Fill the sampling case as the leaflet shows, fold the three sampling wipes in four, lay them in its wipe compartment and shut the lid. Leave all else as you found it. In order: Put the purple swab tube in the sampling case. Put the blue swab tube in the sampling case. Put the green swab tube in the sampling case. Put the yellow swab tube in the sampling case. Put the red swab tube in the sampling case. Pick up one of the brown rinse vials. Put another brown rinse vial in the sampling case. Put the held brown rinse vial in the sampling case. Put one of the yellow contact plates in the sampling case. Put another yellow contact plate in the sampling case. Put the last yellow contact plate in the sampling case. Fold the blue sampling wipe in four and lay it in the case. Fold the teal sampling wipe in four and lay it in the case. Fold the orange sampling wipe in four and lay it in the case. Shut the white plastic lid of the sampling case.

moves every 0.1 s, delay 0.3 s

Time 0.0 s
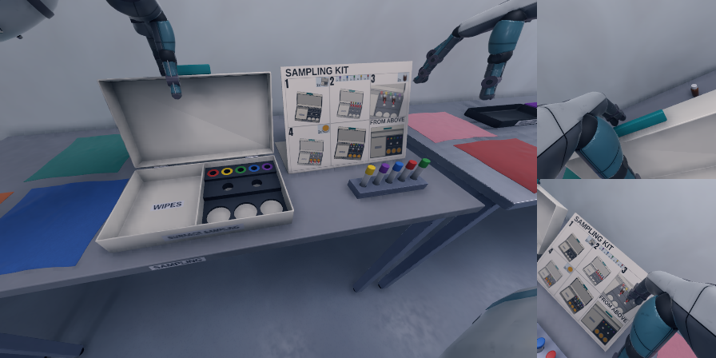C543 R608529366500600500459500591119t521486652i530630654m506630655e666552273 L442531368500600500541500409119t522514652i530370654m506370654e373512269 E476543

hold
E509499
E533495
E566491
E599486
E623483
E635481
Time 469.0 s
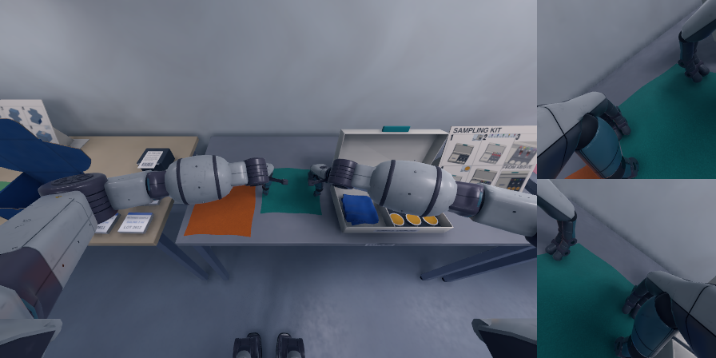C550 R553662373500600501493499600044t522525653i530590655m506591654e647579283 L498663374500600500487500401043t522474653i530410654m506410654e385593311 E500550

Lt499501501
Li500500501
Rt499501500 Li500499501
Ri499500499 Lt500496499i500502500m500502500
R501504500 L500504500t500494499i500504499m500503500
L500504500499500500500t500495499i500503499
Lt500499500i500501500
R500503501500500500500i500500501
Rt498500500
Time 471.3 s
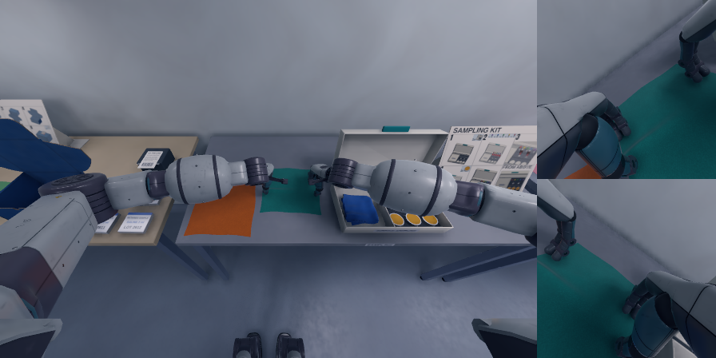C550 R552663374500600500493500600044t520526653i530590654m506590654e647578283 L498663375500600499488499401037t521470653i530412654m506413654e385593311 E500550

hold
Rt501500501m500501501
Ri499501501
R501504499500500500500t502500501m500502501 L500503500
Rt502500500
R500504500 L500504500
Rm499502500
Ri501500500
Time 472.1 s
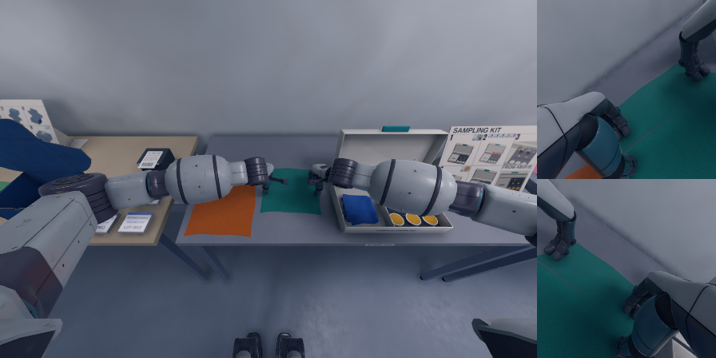C550 R552662374500600501493499600044t522526654i529590655m506590655e647579283 L498663375500600499488499401037t521470653i530412654m506413654e385593311 E500550

hold
Rm500501500
R500503500
Ri500500499
hold
Rt500502500i500497500m500498500 Lt500498500i500501500m500501500
Rt500505500i500496500m500495500 Lt501489498i500507499m500504499
L500503500t502479495i500513497m500507498
Rt500506500i500495500m500495500 Lt503473492i500518496m500509498
Rt500506500i500496500m500495500 Lt502479493i500514496m500508498
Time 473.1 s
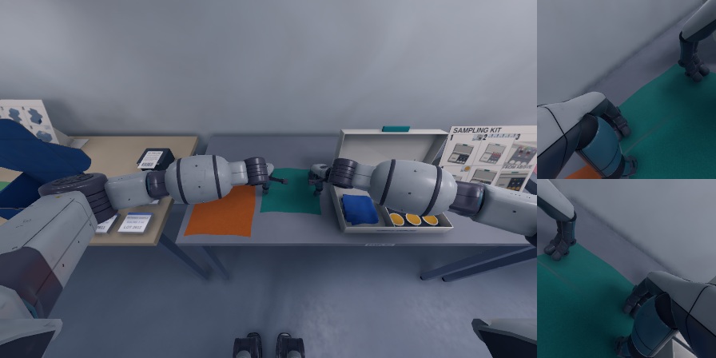C550 R552662373500600500493500600042t521526654i530588655m505589655e647579283 L498663375500600499488499401033t521468653i530414654m506414654e385593311 E500550

Rt500506500i500496500m500495500 L500502500t501487496i500510498m501507499
Rt500506499i500495500m500495500 L500503500t501491497i500508498m501506499
Rt500507499m500495500 L500503500t501491497
Ri500495500m500495500 L500504500t501489496i499510497m500504499
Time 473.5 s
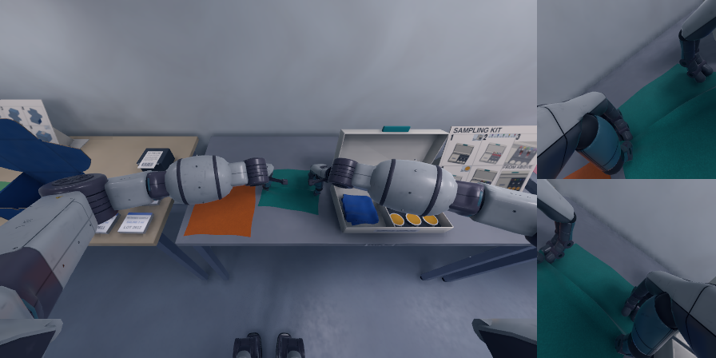C550 R552662373500600500493500600032t521530654i530583654m505583655e647578283 L498664374500600500488500401000t523446647i530428651m506424651e385593311 E500550

R501504500i500495500m500495500 Lt501488496i499511497m500504500
Rt500504500i500495500m500495500 Li499512497
Ri500495500m500495500 Lt501487495i500513496m500503500
Rt500504500i500495500m500495500 Lt501485494i500514495m500504499
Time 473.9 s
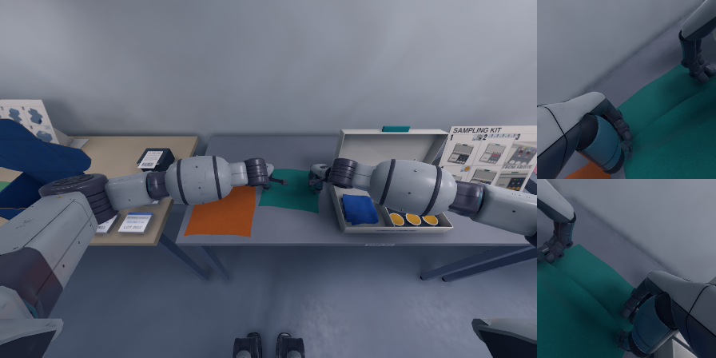C550 R552663374500600500493500600021t522536653i530577655m505577654e647579283 L498664375500600500488500401000t523446648i529428652m506430651e385593311 E500550

Rt500505500i500495500m500495500 L500504500t501485494i500514495
Rt500505500i500495500m500495500
R501503502t500506500i500495500m500495500 Lt501485494i500515495
Rt500507500i500495500m500495500 L500504500t501484494
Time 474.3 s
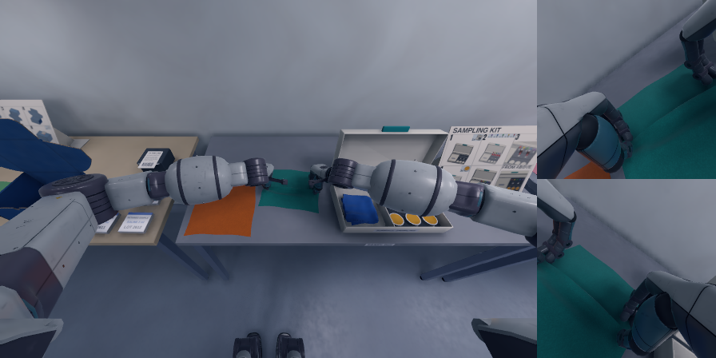C550 R552662373500600500493500600013t522538653i530571655m505571655e647579283 L498663375500600500488500401000t523446649i529428653m506433651e385593311 E500550

R500503501t500507500i500495500m500495500 Lm500503500
R500503501t500508499i500494500m500494500 L500504500i499516494
Rt500509499i500495499 L500503500t501483493m500503499
Rt500509499 Li499517494m500503499
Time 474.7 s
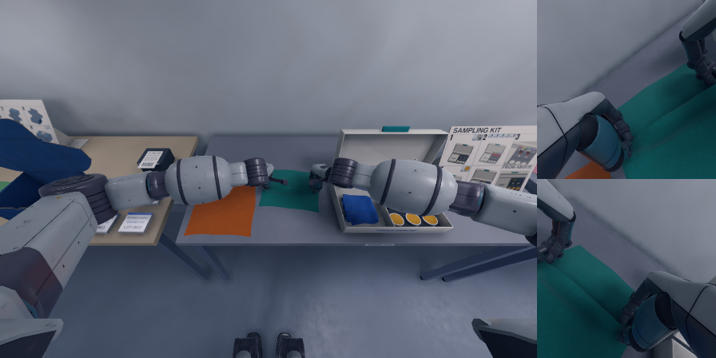C550 R552662373500600500493500600003t521542654i530566655m505565655e647578283 L498663375500600500488500401000t523446649i530428653m506433651e385593311 E500550

Rt500509498i500496499m501497499
Rt501520493i499488495m501493496 Lm500504499
R501503500t503530488i499480492m501490495 Lt502482493
Rt503533486i498478490m501489494 Li500518493
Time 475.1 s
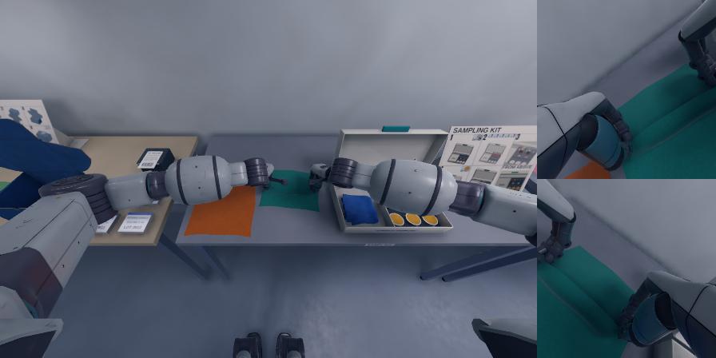C550 R552662374500600500493500600000t522546655i530564655m505562655e647579283 L498663375500600500487500401000t523446650i529428654m506434652e385593311 E500550

Lt502481492
Lt502481492m500504498
R500503501t503527488
hold
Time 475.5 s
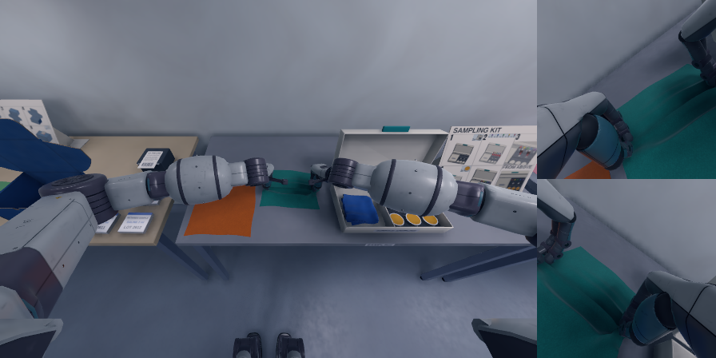C550 R553662373500600500493500600000t522552653i530562655m506556652e647579283 L498663374500600500487500401000t523446650i529428654m506434652e385593311 E500550

Li500519493
Lt502481492
hold
Lm501504499
hold
R500502500 L500503500t501480491
R500500500 L500502500i499519492
R500497501 L500498500
R500492501 L500493500
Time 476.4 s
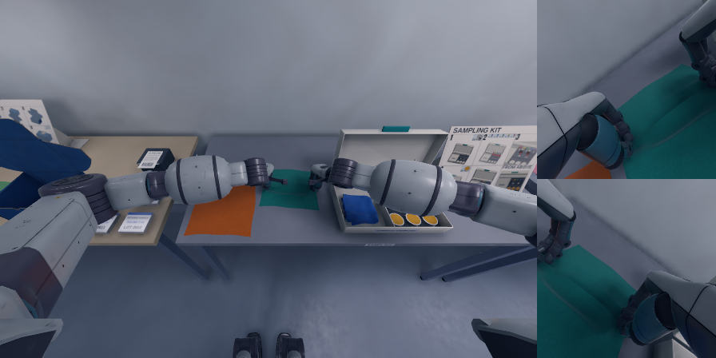C550 R553662374500600500493500600000t522552653i532562655m506555652e647579283 L498663375500600500488500401000t523446651i530429654m506436652e385593311 E500550

R500488500 L500488500
R500486500 L500485500
R500487500 L500486500
R499488500 L501488500
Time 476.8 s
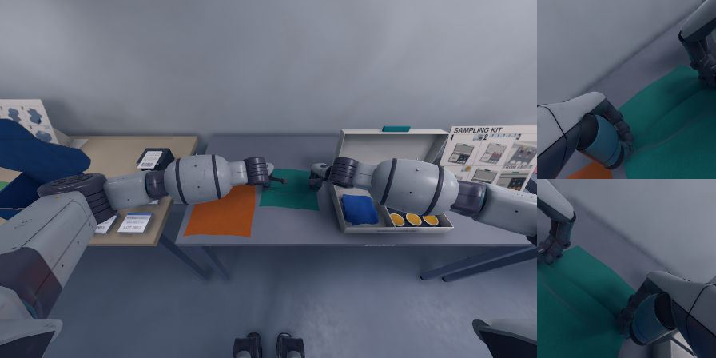C550 R552660373500600500493500600000t522552653i532562655m506554651e647577282 L498661374500600500488500401000t523446651i530429654m506436652e384592311 E500550

R499492500 L500493500
R500495500t499498501i497502500m499511504 L500496500
L500498500
Rt499499500i498500499m499509503
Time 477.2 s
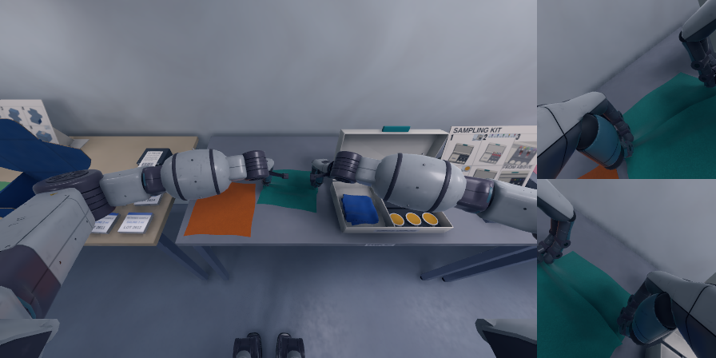C550 R552654373500600500493500600000t522552653i532562655m506554651e648575283 L498655374500600500488500401000t523446651i530429654m506436652e384590312 E500550

Rt500507497i499494497m500502500
Rt501511496i500492496m501497498
Rt502514495i499490496m501496498
Rt502506498i500494498m500499499
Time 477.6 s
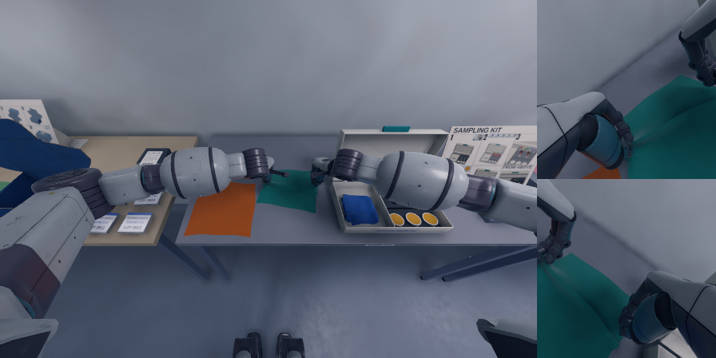C550 R552653373500600500493500600000t521550653i530565655m505564654e648575282 L498654374500600500488500401000t523446651i530429654m506436652e384590312 E500550

Rt501501500i500498500m500500501 L500501499
hold
Ri500498499
Rt501501499 L500501500
Rm500500499
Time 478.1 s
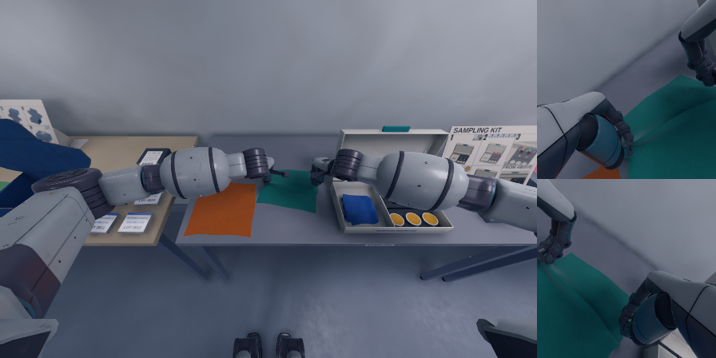C550 R552653373500600500493500600000t521551653i530565655m506563654e648575282 L498654374500600499488499401000t523446651i530429654m506436652e384590312 E500550

Rt501502499
hold
R500500500
hold
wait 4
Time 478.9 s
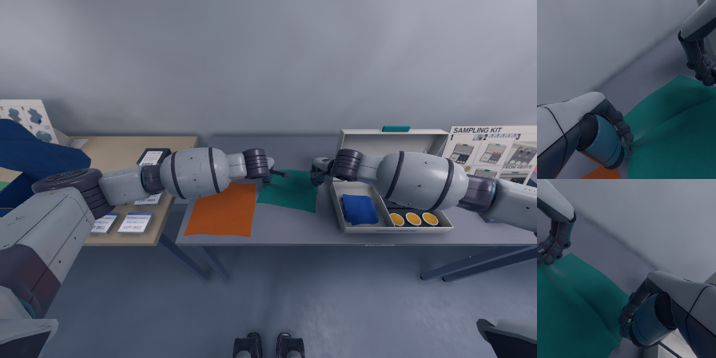C550 R552653373500600500493500600000t521551652i530565655m506563654e648575282 L498654374500600499488499401000t523446651i530429654m506436652e384590312 E500550

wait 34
Rt501500500i500499500m500502501 L499501500
R500501500t500490501i500510502m499511502 L499502500501500500500
R499503500500501500500t500476501i501519501m500521501 L500504500e500499500
R498504499t500472500i500527500m500524500 L500506500501500500500
R498504499501502500500i500522499 L500508500502500500500
R498505499i499513499m500513500 L499510499502500500500
R497505499501502499500m500507500 L499510500502500500500
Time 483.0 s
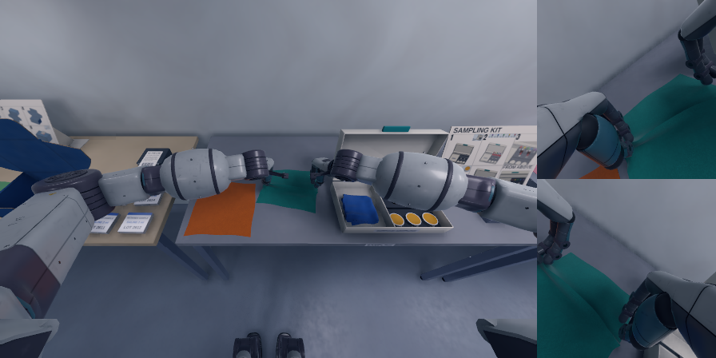C550 R552654373500600500494500600020t521537654i531577656m506577655e648576283 L498656374500600501487501401000t523446651i530429654m506436652e384590312 E500550

R497505499500502499500t501500501 L500509500502500500500
R498506498500502500500 L500509500502500499500
R499504499 L500507500502500499500
R499502499 L500504499
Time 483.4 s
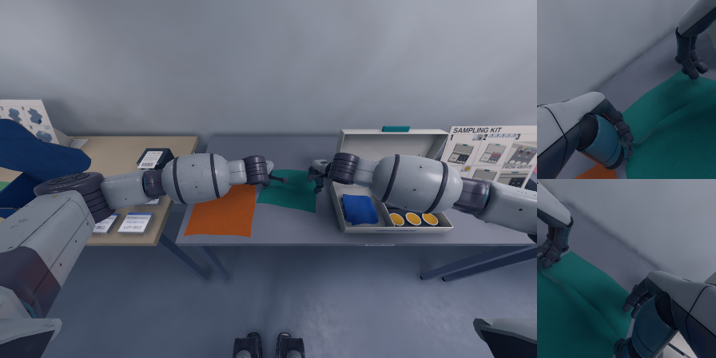C550 R551656373500600501497499600052t521521653i530594655m506594655e646578284 L497660375500600503488503401000t523446651i530429654m506436652e384593310 E500550

R499501500500501500500 L500502499
hold
hold
hold
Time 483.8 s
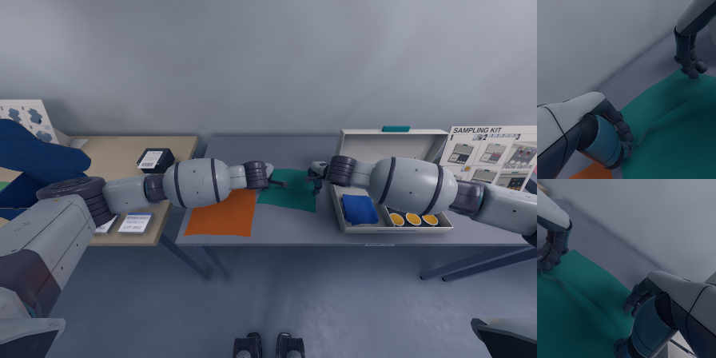C550 R551658373500600501498499600052t522522654i530595655m506594655e646579284 L497662374501600505488505401000t523446651i530429654m506436652e383594309 E500550

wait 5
Lt501480492i499518493
L500500501t500492496i499510496m500496500
Lt499511501i500495499m499485502
Lt498523502i500486500m499479502
Lt498526503i500484500m499481502
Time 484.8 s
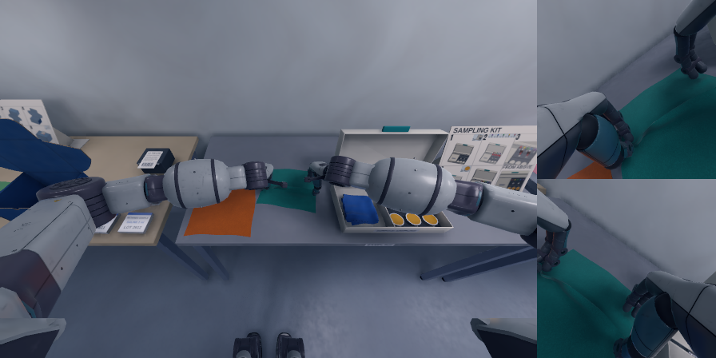C550 R550658373500600501499499600052t522522654i530595655m506594655e646579284 L497662374501600505488505401000t523446651i530428655m506435652e383594309 E500550

Lt499517502i500488501m500490501
Lt500506501i500496501
hold
R500501500 Li500501500
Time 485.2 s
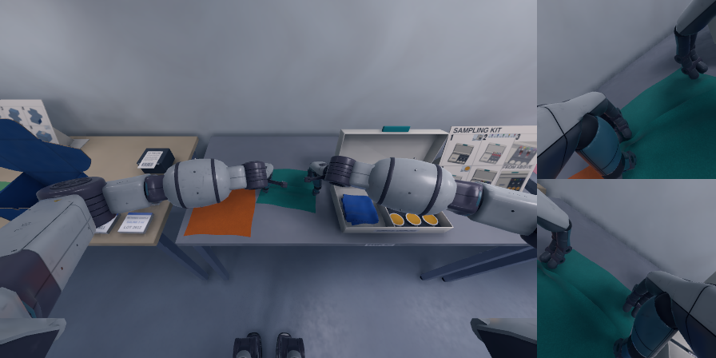C550 R550658373500600501499499600052t522522654i530595655m506594655e646579284 L497662375501600505488505401035t521470653i530414654m505414654e383594309 E500550

L501500501
R500502500 L501500503
R499502500 L501500504
R499503499 L500500504
R499503499e500498502 L500500504
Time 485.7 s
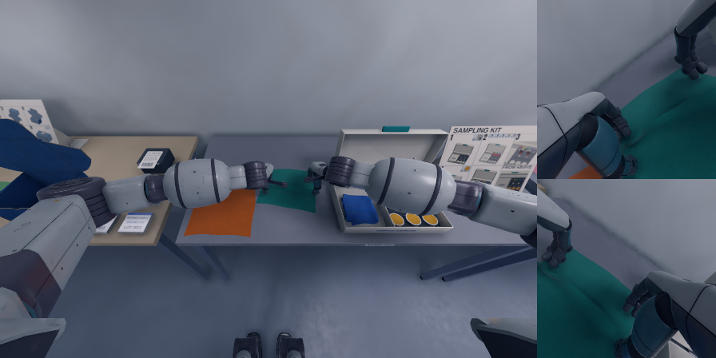C550 R550658373500600501499499600052t522522654i530595655m506594655e646579284 L498662375501600505488505401036t521470653i530414655m506413654e384594309 E500550

R499503500500499500500 L500500505e502496504
R500503500 L501500505
R500503500 L501500504
R500503499 L500501502
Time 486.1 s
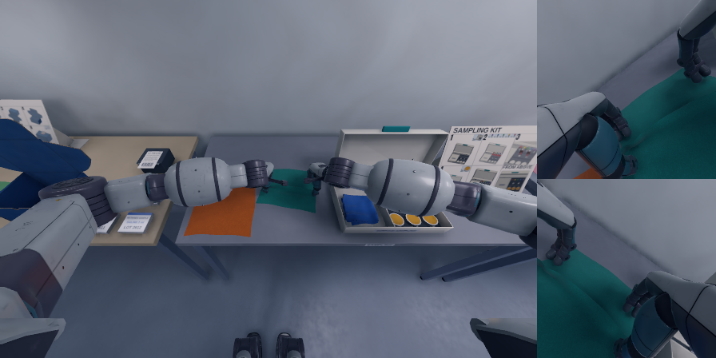C550 R550659372500600501499499600052t522522654i530595655m506594655e646579284 L498662376501600505488505401036t521470653i530414655m506413654e384594310 E500550

R499501499 L500500502
R499501500 L500500502
hold
L500500501
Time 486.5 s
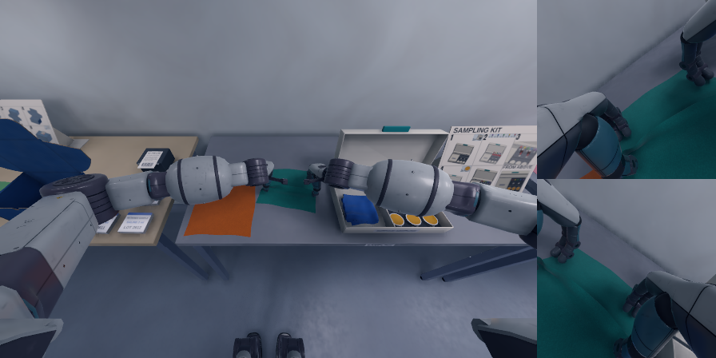C550 R550661372500600501498499600052t522522654i530595655m506594655e645580284 L498662378501600505488505401036t521470653i530414655m506413654e385593311 E500550

hold
hold
hold
R500501499 L500500501499500501500
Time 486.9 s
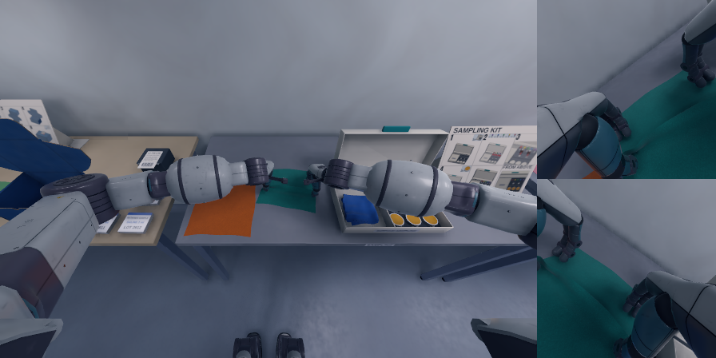C550 R550661372500600501498499600052t522522654i530595655m506594655e645580284 L498662379501600505488505401036t521470653i530414655m506413654e385593311 E500550

L500499502497500501500
R501502500 L501499503496500501500
L501499503497500500500
L500500502498500500500
hold
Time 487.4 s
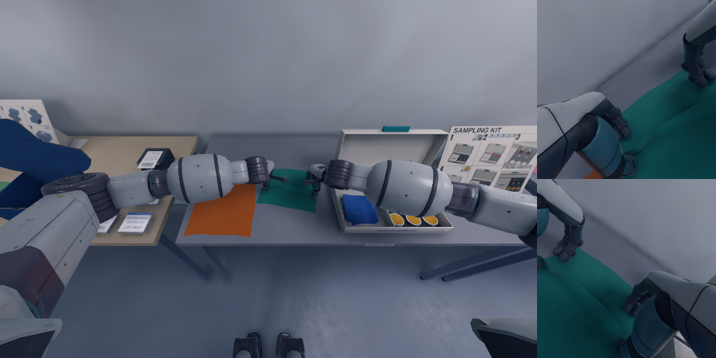C550 R550661372500600501498499600052t522522654i530595655m506594655e645580284 L498662379500600503488502401036t521470653i530414655m506413654e386592312 E500550

L500499500
hold
hold
hold
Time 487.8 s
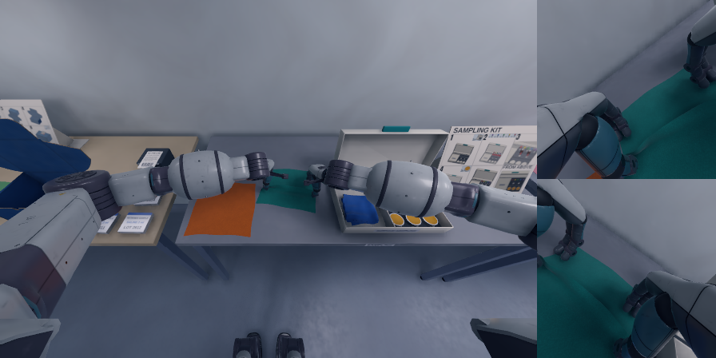C550 R550661372500600501498499600052t522522654i530595655m506594655e645580284 L498662380500600500487500401036t521470653i530414655m506413654e387592312 E500550

R500501500 L500501500
R500503500 L500503500
R500504500 L500504500
R500504500 L500504500
R500504500 L500503500
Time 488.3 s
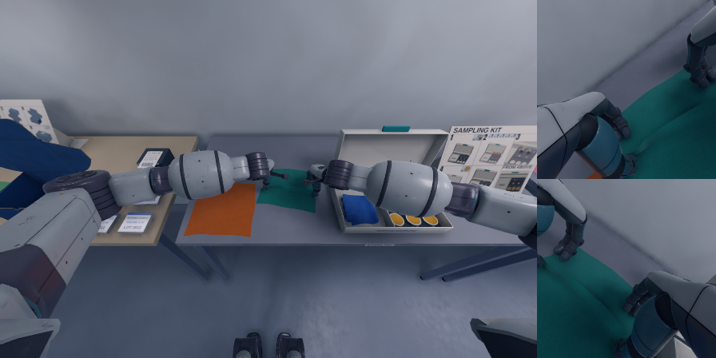C550 R550662372500600501498499600052t522522654i530595655m506594655e645580284 L498663380500600500488500401036t521470653i530414655m506413654e387592312 E500550

L500504500
R500504500
Rt500499499 L499504501
Rt501499499
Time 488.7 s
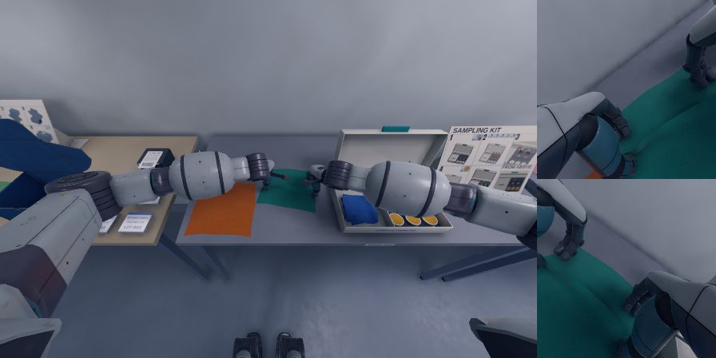C550 R550663373500600501498499600051t521523654i530595655m506594655e645581285 L498663380500600500487500401036t521470653i530414655m506413654e387593313 E500550

hold
Rt501498500
Li500499500
L499503501
Rt502499501i500499500
R501504500
